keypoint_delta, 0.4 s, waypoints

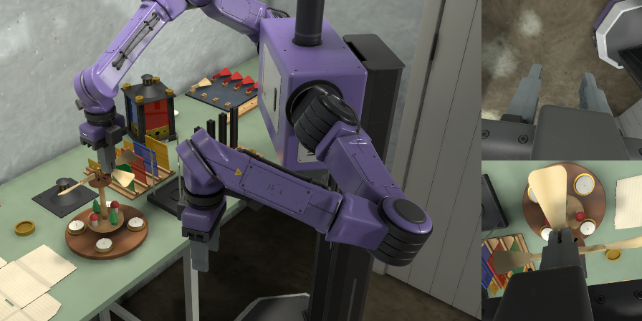R -295 760 1118, 1 100 -1, -61 0 -79, 2. L -50 716 775, 0 100 0, 29 0 96, 46. Base. Camera 986, 1 55 83, 100 -2 0

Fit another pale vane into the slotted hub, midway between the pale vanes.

R500504500497501496502501503 L500500500 B500500500
